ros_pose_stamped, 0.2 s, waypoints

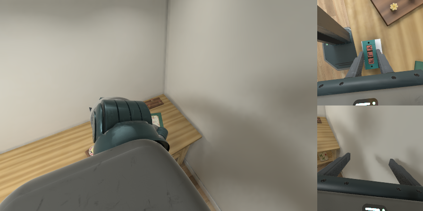R 529 -142 641, 60 57 -57, 79 -52 31, 128. L 129 362 46, -38 1 -93, 2 100 0, 41. Base. Head 66 46. Camera 86 74 849, 28 64 -72, 91 -41 0
right_pose: {position: {x: 0.5292, y: -0.1421, z: 0.6409}, orientation: {x: -0.743, y: -0.482, z: -0.456, w: 0.085}}
right_gripper: {position: 0.1280}
left_pose: {position: {x: 0.1288, y: 0.3625, z: 0.0459}, orientation: {x: -0.007, y: -0.981, z: -0.003, w: 0.193}}
left_gripper: {position: 0.0408}
base: {forward: 0.0000, left: 0.0000, turn_left: 0.000}
head: {pan: 1.149, tilt: 0.801}

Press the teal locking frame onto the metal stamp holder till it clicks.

right_pose: {position: {x: 0.5291, y: -0.1420, z: 0.6410}, orientation: {x: -0.743, y: -0.482, z: -0.457, w: 0.085}}
left_pose: {position: {x: 0.1284, y: 0.3623, z: 0.0419}, orientation: {x: -0.007, y: -0.981, z: -0.003, w: 0.193}}
left_gripper: {position: 0.0309}
base: {forward: -0.0001, left: -0.0001, turn_left: 0.000}
head: {pan: 1.147, tilt: 0.800}
